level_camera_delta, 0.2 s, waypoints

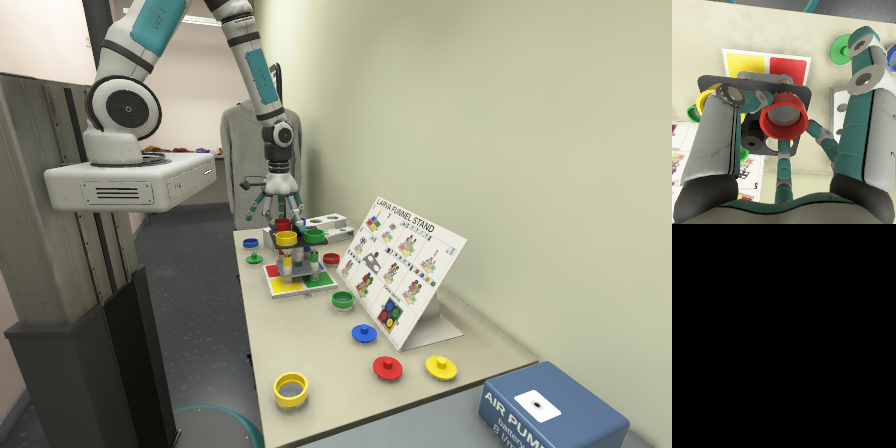R -159 295 882, 0 100 0, 48 0 88, 55, tips 0 -35 146, 97 -32 140, 21 29 147, -21 29 147, -101 -33 139. Base. Camera 473, 1 32 95, 100 -2 0

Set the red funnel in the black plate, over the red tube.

R500506500500500500485t500504499i501500500m497495499r502497499l496499497 B500500500
